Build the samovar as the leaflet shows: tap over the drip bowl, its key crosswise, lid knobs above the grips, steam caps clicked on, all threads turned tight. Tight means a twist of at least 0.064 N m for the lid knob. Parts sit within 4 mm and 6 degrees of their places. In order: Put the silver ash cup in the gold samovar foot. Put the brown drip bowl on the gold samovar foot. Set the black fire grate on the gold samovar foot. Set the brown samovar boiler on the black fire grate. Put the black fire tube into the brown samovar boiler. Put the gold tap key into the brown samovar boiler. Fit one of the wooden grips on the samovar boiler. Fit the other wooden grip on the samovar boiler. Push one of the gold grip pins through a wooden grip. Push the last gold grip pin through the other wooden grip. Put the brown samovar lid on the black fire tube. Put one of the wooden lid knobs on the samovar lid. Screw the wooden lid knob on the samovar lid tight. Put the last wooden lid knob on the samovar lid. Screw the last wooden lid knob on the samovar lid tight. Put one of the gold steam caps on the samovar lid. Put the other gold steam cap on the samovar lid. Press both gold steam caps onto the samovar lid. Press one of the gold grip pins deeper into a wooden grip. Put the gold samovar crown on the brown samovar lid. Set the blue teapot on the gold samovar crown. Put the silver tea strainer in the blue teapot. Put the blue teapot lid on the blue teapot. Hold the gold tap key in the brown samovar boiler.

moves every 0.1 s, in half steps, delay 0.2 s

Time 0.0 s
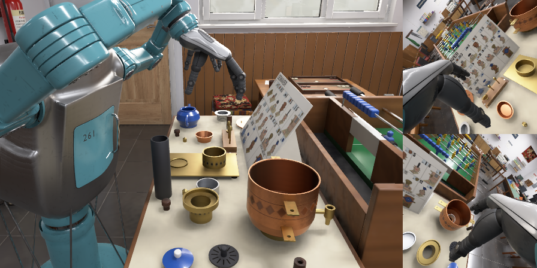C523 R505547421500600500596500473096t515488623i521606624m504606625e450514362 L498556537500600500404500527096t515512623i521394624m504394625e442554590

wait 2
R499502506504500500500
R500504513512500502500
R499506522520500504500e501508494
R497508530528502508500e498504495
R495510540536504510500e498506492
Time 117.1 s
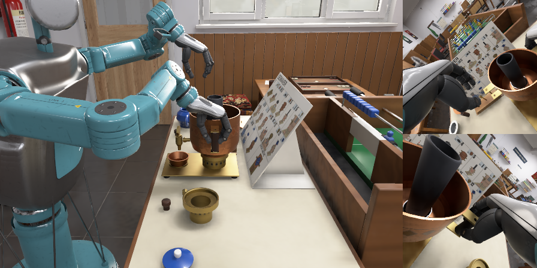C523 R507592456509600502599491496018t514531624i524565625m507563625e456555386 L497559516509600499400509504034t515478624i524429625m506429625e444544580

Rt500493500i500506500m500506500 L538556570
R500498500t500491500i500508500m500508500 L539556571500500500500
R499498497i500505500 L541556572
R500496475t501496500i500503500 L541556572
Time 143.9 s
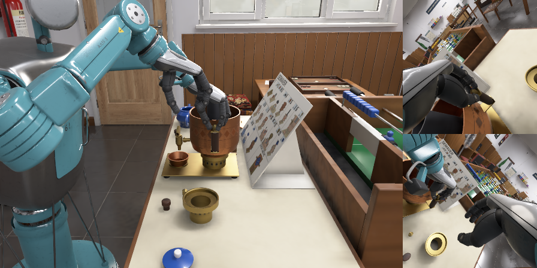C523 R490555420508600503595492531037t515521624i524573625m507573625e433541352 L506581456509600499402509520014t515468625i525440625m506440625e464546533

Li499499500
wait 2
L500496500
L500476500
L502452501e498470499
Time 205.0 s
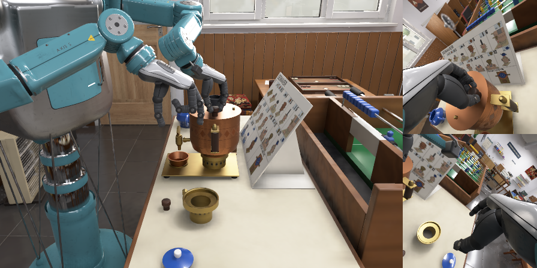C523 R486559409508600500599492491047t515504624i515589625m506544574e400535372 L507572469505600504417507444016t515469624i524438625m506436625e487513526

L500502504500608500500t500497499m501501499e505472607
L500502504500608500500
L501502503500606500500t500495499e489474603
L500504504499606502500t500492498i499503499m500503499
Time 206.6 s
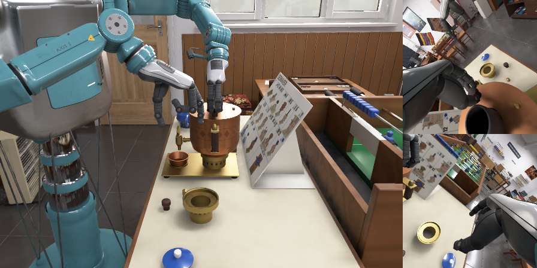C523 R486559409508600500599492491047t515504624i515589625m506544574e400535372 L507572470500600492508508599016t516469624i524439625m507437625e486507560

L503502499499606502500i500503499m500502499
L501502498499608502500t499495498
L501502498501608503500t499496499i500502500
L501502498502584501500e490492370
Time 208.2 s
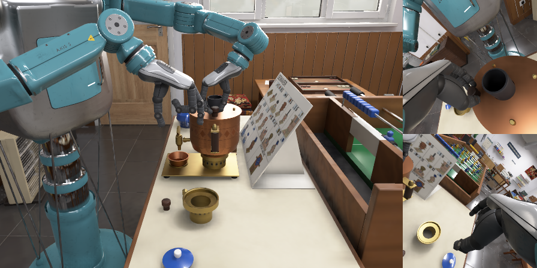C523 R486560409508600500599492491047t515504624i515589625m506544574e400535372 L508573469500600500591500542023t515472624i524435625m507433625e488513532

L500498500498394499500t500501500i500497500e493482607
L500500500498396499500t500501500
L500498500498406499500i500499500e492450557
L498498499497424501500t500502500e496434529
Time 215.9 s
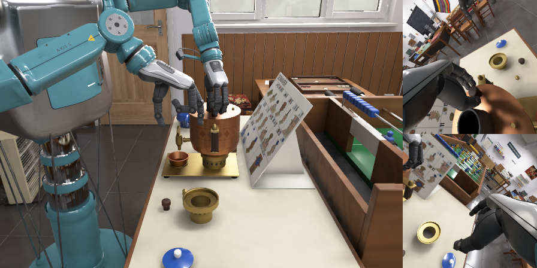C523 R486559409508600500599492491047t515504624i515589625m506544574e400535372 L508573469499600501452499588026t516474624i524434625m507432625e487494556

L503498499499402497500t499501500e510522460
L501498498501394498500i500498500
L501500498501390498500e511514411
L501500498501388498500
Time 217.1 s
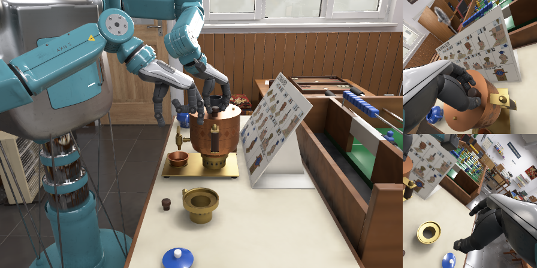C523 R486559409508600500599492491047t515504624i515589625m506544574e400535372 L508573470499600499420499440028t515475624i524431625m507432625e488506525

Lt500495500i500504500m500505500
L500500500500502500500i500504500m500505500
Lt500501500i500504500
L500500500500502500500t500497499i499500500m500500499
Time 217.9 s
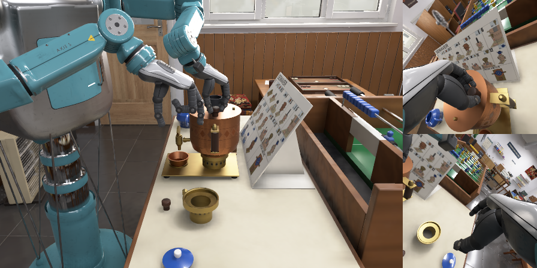C523 R486560409508600500599492491047t515504624i515589625m506544574e400535372 L508573469500600500409500459018t516469624i523436624m507436625e489505527

L501500503499610502500t499493498m499505498
L500500500499610502500e495480595
L500500500499610502500
L499500502497608501500e488480570
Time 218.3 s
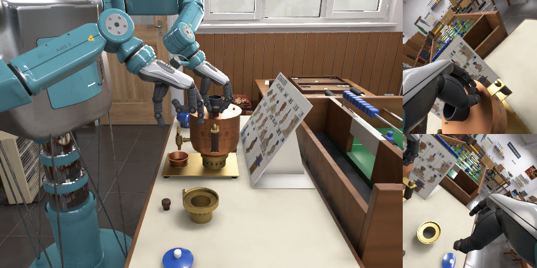C523 R486559409508600500599492491047t515504624i515589625m506544574e400535372 L508573469499600500404499526018t516470624i524437625m506437625e489500545

L499502502497602501500
L499502502499586502500e492464523
L500500500499566502500
L500500500499552502500
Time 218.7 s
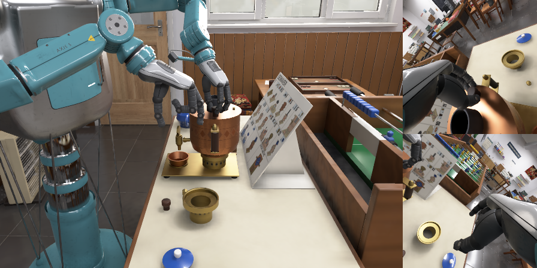C523 R486559409508600500599492491047t515504624i515589625m506544574e400535372 L508573470499600501445499584017t516469624i524437625m506437625e487494556

L502500501498548499500
L503500499498552499500e502528505
L503500499500556500500e501564514
L500500500500560500500e501578507
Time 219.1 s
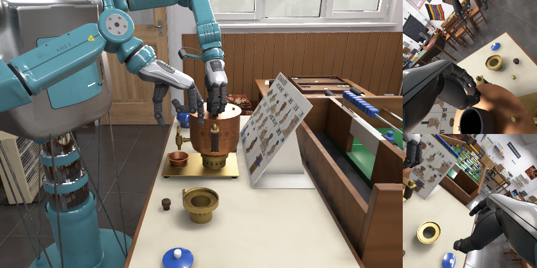C523 R486559409508600500599492491047t515504624i515589625m506544574e400535372 L508573469500600500480500598017t516469624i524437625m506437625e487493556

L500500500500562500500e500572496
L500500500500576500500
L500500500500594500500
L500500500498606499500
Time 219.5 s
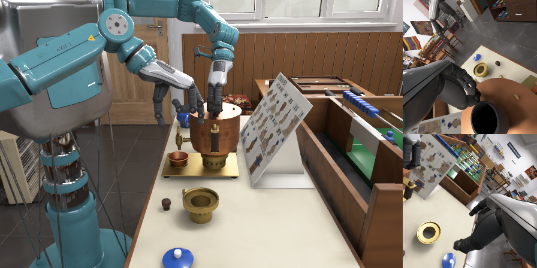C523 R486560409508600500599492491047t515504624i515589625m506544574e400535372 L508573470500600501526500596017t516469624i524437625m506437625e487508554

L500500500497610501500
L498500499500580500500
L499500497501536498500
hold
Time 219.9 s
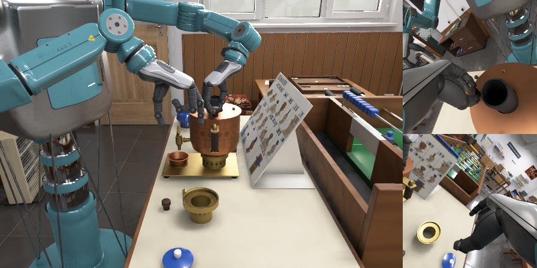C523 R486560409508600500599492491047t515504624i515589625m506544574e400535372 L508573469499600499584502554018t516469624i524437625m506437625e488513535

Lt498493498i499503499m501504499
Lt498494499
Lt499497500i500501500m500502500
L502500501500498500500t501500500i500499500m499500500
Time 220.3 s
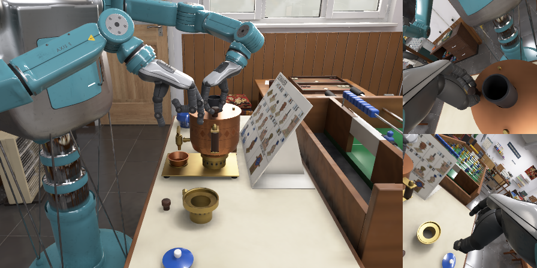C523 R486559409508600500599492491047t515504624i515589625m506544574e400535372 L508573469500600499585501553018t515470624i523437625m506437625e488513534

L502500501502468501500t501501500m499499500
L502502501503426499500t500502499i500498500m500498499e498494580
L501502503501400498500t500502499i500497500m500498499
L499500502498394499500t500503500i500497500m500497500e490476599
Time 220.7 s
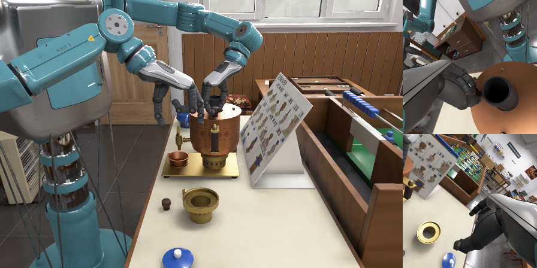C523 R486559409508600500599492491047t515504624i515589625m506544574e400535372 L508573469500600501561499579022t516471624i524435625m506435625e488512542

L498498499497404501500e492458570
L498500499497422501500e495442538
L500500500498434499500e497432519
L499500502500438500500
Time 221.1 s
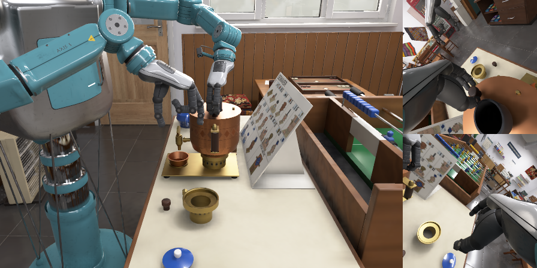C523 R486559409508600500599492491047t515504624i515589625m506544574e400535372 L508573469500600500502500600026t515474624i524432625m506432625e487504556

L498500504500442500500
L496502503500444500500
L498500499500444500500t501501500e500488496
L501500498500442500500
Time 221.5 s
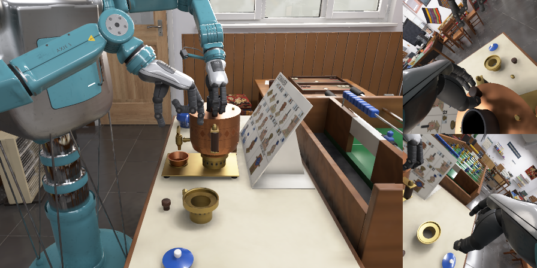C523 R486559409508600500599492491047t515504624i515589625m506544574e400535372 L507573470500600500461499592026t516474624i524432625m506432625e487495557

L501498498500426500500
L500500500500408500500t499501500
L503498499499396497500i500499500m501499500e512522448
L503498499499392497500
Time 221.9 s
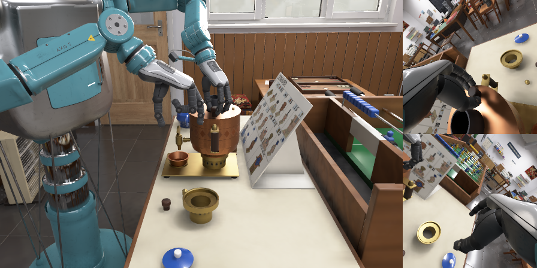C523 R486559409508600500599492491047t515504624i515589625m506544574e400535372 L508573470499600500417499556027t516475624i524432625m506432625e488498554

L501500498501390498500e509516410
L500500500502388501500
L498500499502388501500e497520403
L498502499503392499500
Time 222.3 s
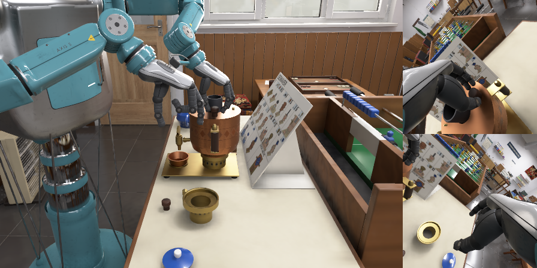C523 R486559409508600500599492491047t515504624i515589625m506544574e400535372 L508572469499600499402499479029t515475624i524431625m507431625e489502537

L498502499503426499500
L497502501502468501500
hold
hold
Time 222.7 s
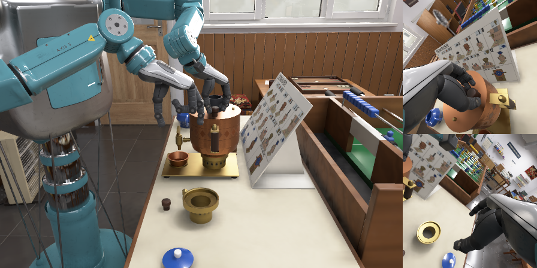C523 R486560409508600500599492491047t515504624i515589625m506544574e400535372 L508573469500600499420499440029t515475624i524431625m507431625e488506525

L498500499
hold
hold
L498500499
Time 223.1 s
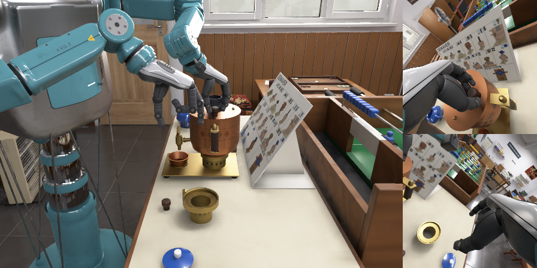C523 R486559409508600500599492491047t515504624i515589625m506544574e400535372 L508573469500600500420499440029t515475624i524431625m507431625e488506525

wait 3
L502500501t500496500i500504500m500504500
L502500501500502500500
Lt500496500i500505500m500504500
L502498501500502500500t500496500i500504500m500503500
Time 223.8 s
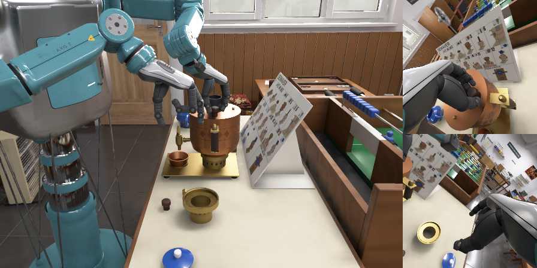C523 R486559409508600500599492491047t515504624i515589625m506544574e400535372 L508573469499600500420499440024t515473624i524434625m507434625e488506525

L502498501500502500500t500499500i500501500m499500500
L500500500500510500500t500495498i500501499m500501499
L500500500500544500500t501492498i500502499m500503499
L502500501500580500500e508474561
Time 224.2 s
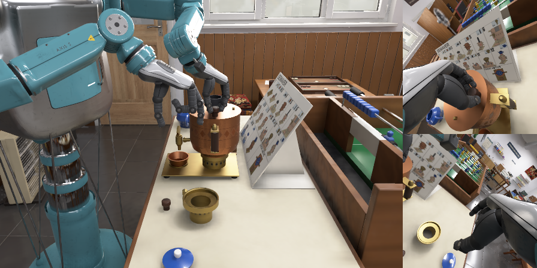C523 R486560409508600500599492491047t515504624i515589625m506544574e400535372 L508573469499600500416499446019t516470624i524437625m506436625e488506525

L501500503500602500500t500493499i499503500m500504499
L499500502500608500500
L499500502499610502500t499493498i499504499m500505499e495480595
L499502502499610502500t499492498
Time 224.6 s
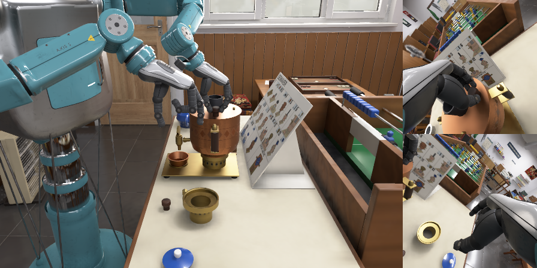C523 R486559409508600500599492491047t515504624i515589625m506544574e400535372 L508573469500600500401500516017t516469624i523438625m506436625e489501541

L499502502499608502500e487480575
L499502502499604502500
L499502502499586502500e492464523
L499502502497566501500
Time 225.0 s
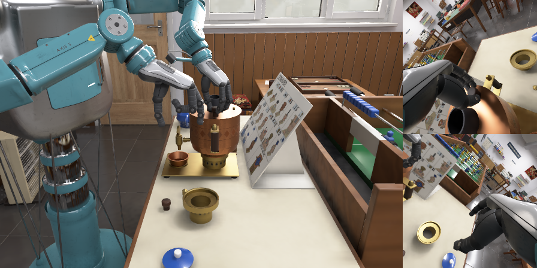C523 R486560409508600500599492491047t515504624i515589625m506544574e400535372 L508573469500600501434499575017t516469624i523438625m507437625e487497555

L500502500499554502500
L502502501499550502500
L503502499500552500500e502524501
L501502498500556500500e502560510
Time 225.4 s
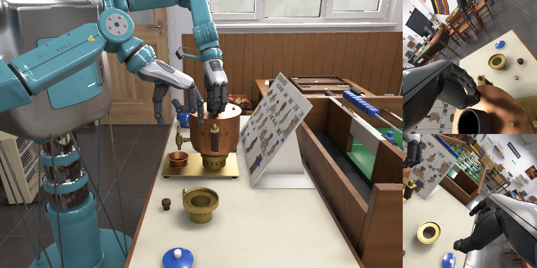C523 R486559409508600500599492491047t515504624i515589625m506544574e400535372 L508572470500600500476500597017t516470624i523438625m507437625e487491555

L500502500500560500500e502576505
L500502500500562500500e500574496
L502502501499576502500
L500502500499594502500
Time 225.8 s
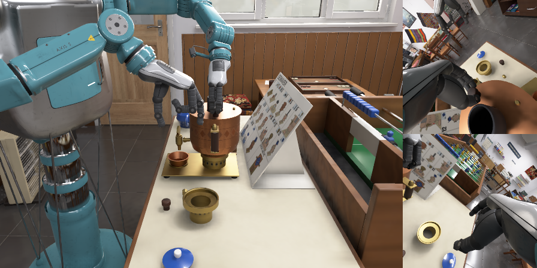C523 R486560409508600500599492491047t515504624i515589625m506544574e400535372 L508572470500600500519500598017t516470624i523438625m507437625e487505556

L500502500500606500500
L500502500500608500500
L498500499500578500500e503504413
L498500499500536500500
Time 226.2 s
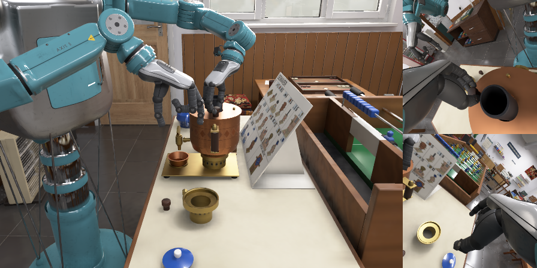C523 R486559409508600500599492491047t515504624i515589625m506544574e400535372 L508573470500600499575501566017t516470624i523438625m507437625e488512539

hold
hold
hold
hold
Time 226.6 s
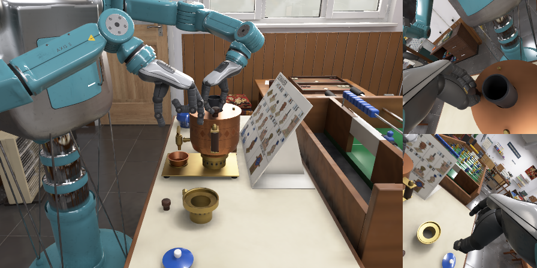C523 R486559409508600500599492491047t515504624i515589625m506544574e400535372 L508573469499600499585501553017t516470624i523438625m507437625e488512534

Lt498492498
L502502501
hold
hold
Lt500493499i500502500
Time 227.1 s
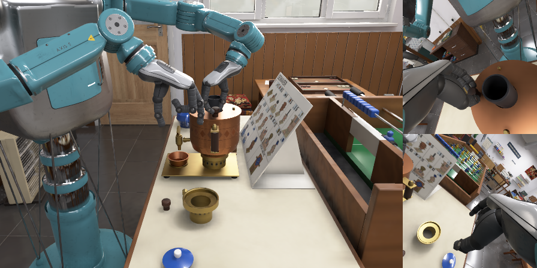C523 R486559409508600500599492491047t515504624i515589625m506544574e400535372 L508573470499600499585501553017t515469624i523438625m507437625e488512534

L502502501500492500500t500497499i500501500m500502499
L502502501501456498500t500501500i500500499m500499500
L502502501503416499500i500499500e497490591
L501502503500396500500t500502500i500498500m500499500
